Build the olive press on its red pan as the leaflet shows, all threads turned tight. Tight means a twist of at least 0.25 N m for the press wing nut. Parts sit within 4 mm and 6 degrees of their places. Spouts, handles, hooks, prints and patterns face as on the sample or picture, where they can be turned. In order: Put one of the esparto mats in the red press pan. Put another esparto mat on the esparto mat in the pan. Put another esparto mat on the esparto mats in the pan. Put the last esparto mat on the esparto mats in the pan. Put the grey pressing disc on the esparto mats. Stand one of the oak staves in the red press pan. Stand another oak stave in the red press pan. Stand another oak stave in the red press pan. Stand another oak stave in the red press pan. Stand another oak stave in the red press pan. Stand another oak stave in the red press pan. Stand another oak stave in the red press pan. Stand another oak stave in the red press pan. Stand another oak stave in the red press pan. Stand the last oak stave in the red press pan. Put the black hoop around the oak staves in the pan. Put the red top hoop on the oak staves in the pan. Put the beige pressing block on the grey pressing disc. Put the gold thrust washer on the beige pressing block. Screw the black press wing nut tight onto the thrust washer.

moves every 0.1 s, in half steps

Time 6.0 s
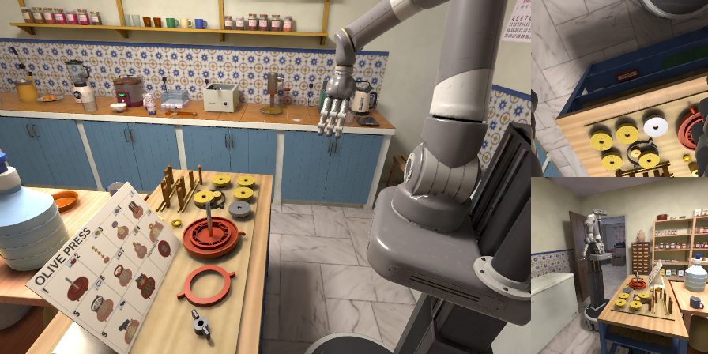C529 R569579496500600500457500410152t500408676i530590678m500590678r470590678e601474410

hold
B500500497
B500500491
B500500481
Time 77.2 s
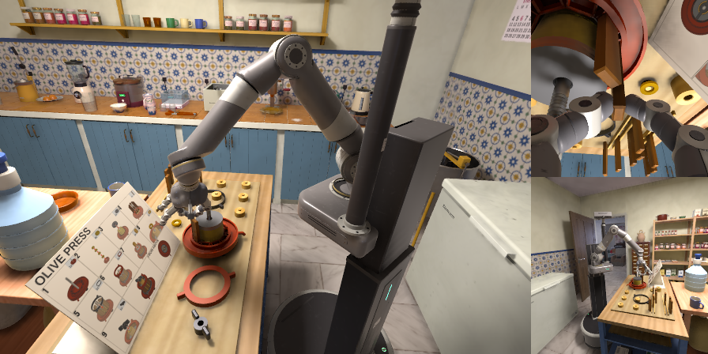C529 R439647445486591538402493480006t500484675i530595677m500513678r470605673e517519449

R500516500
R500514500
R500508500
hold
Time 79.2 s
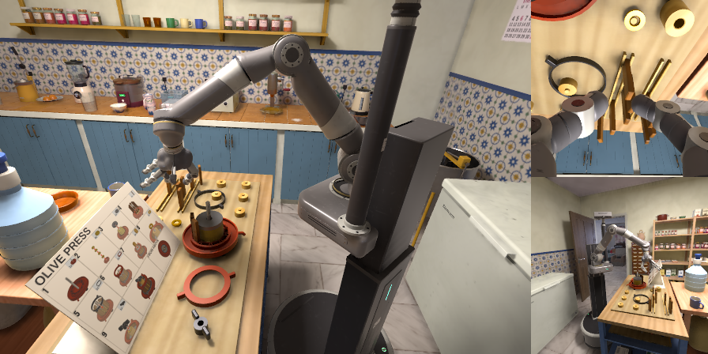C529 R422629473489592538401493488022t500477676i530621660m500522678r470624658e518519458

R449522586500506503500e464538538
R449520586500506503500i500503497
R449520586500506503500
R450520585500506503500
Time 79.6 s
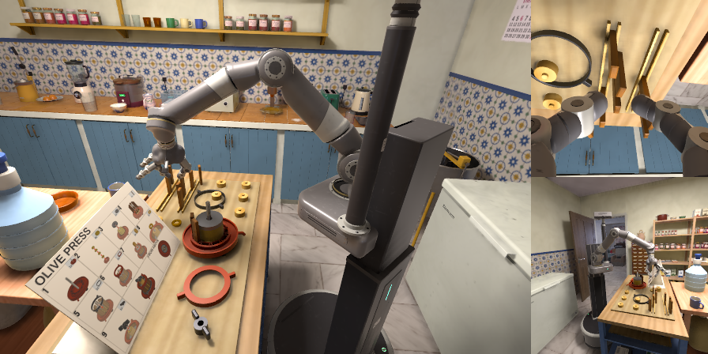C529 R411634493490592539401492493022t500476676i530624657m500522678r470624657e509528466

R450520585500506503500
R450520585502506504500
R450522585502508504500
R448524584500506503500
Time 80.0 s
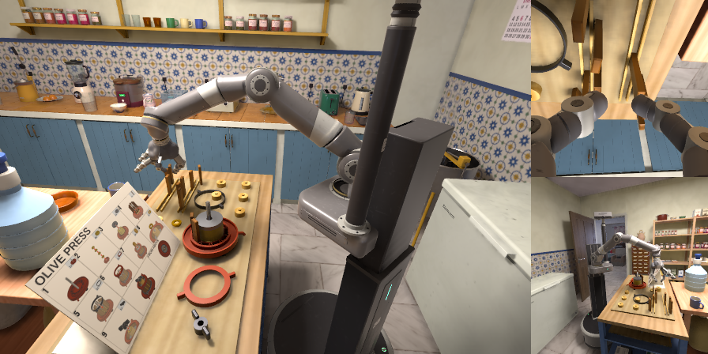C529 R400639512491591540400491499022t500476676i530624657m500522678r470624657e500542473

R449528582500506503500
R455536574500506503500
R462540561500504503500
R477538538
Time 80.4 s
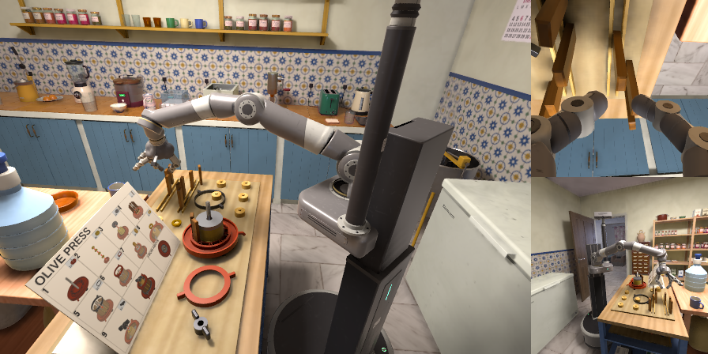C529 R391647527492592539401490503022t500476676i530624657m500522678r470624657e491562478

R490530517
R496514505503500502500
hold
hold
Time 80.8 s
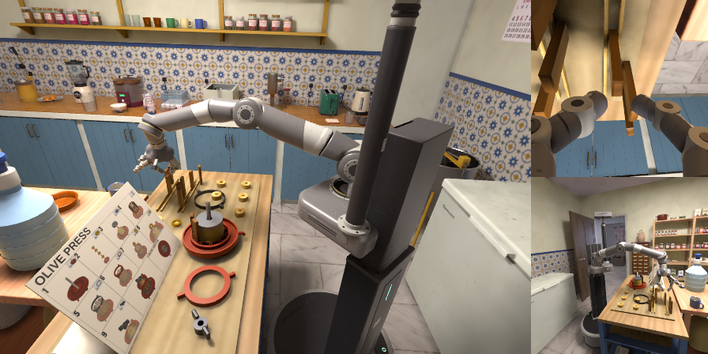C529 R390650528491591541401489503022t500476676i530624657m500522678r470624657e490566479

R501500498
R501502498
R500514500
R500528500t500504500m500496500
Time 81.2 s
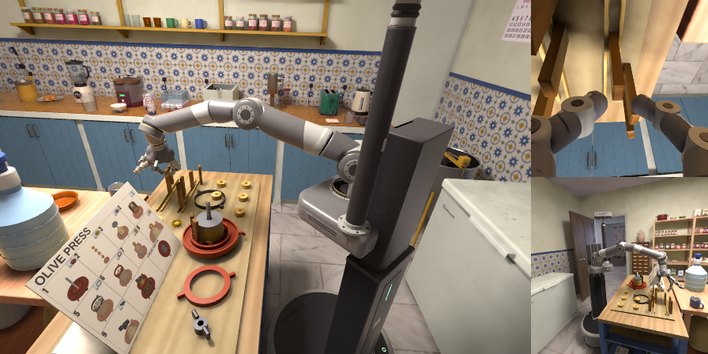C529 R390652528491591541401489503022t500476676i530624657m500522678r470624657e490566479

R500534500t500505500m500495500
R500532500
R500518500t500505500m500495500
Rt500505500m500495500
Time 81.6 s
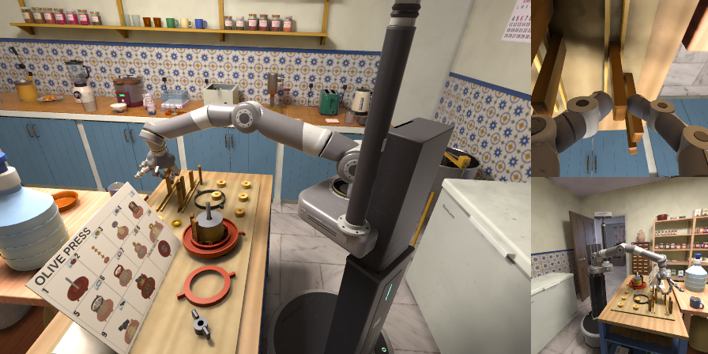C529 R390657528491591541401489503011t500482676i530624657m500516678r470624657e489569479

Rt500505500m500495500
Rt500501500m500499500
Rt500505498i500497502m500491496r500497502
Rt500510495i500493506m500482491r500493506
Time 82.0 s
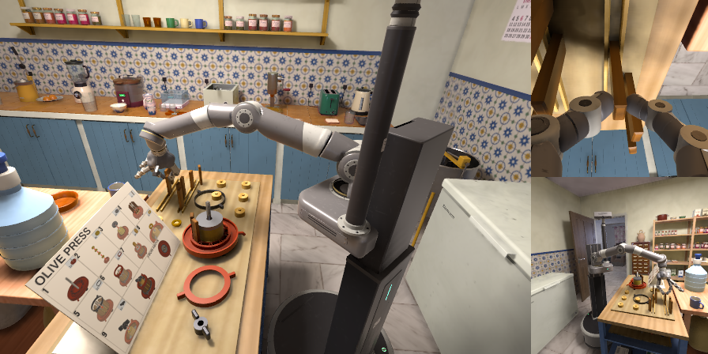C529 R390657528491591541401489503008t500483676i530623658m500515678r470623658e489569479

R502496501t500514493i500493506m500477488r500493506
R501482498i500492506m500478490r500492506
R503466492500502500500t500514494i500492506r500492506
R511456466500504500500i500492506r500492506
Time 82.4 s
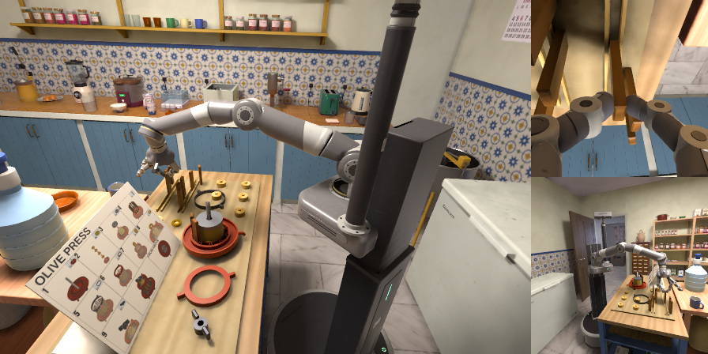C529 R390652527491591541401489504006t500484675i530613666m500514677r470613666e490566479

R522454437498508499500i500492505r500492505e515440479
R527454416498512499500i500492505r500492505
R531462408501512498500i500492505r500492505
R533466402501512498500i500492505r500492505
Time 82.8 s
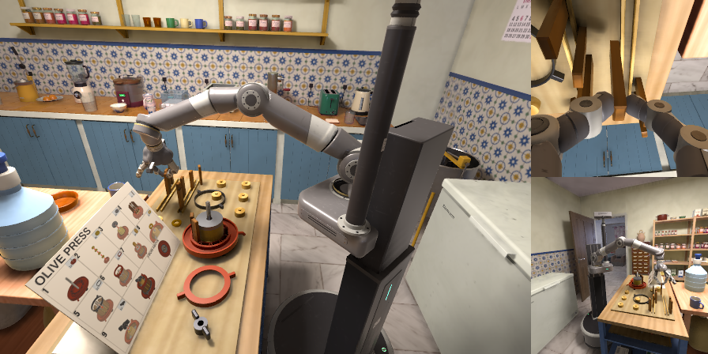C529 R396643508495591541401489511006t500484675i530604672m500514677r470604672e493552472

R535466402500514497500i500492504r500492504
R542466407500514497500
R548468411498514499500
R554468413498514499500i500497501r500497501
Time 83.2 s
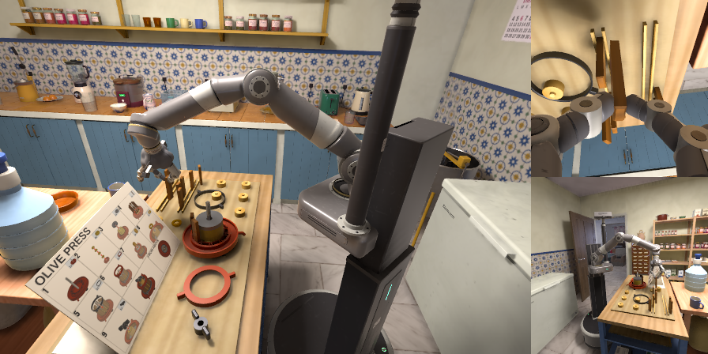C529 R406636487499591541403489522006t500484675i530597675m500514677r470597675e499540461

R559468417500514497500
R565468422500512497500e535452473
R569468427500512497500
R574466433500514497500
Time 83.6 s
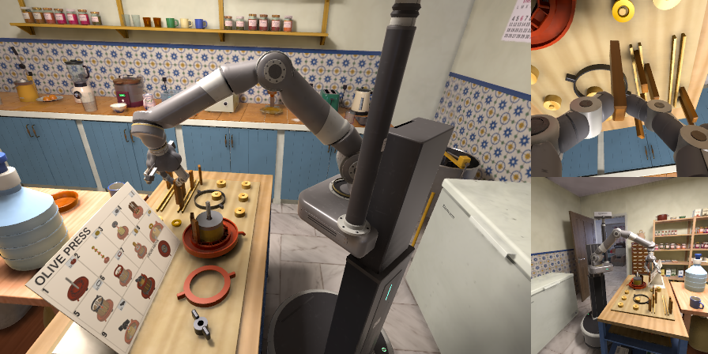C529 R421629470504591541405490531006t500484675i530595676m500514677r470595676e507528455

R576470432500514497500
R573476435500512497500
R567482443500512497500
R550494460498510499500
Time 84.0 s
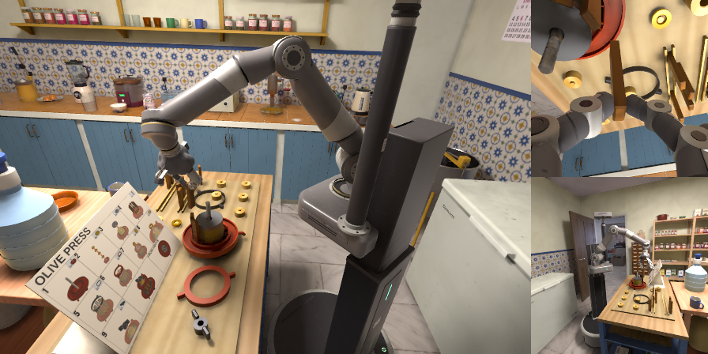C529 R437624457508591541409490539006t500484675i530595676m500514677r470595676e517519449

R531506475
R512508491500502497500
hold
hold
